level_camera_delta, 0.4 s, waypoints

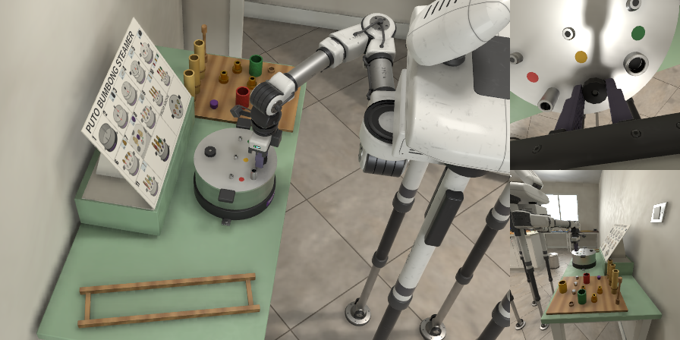R 84 1338 1137, 0 100 1, 31 -1 95, 29. Base. Camera 1481, 4 77 63, 100 -5 0

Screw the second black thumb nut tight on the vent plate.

R500499500499598500472 B500500500
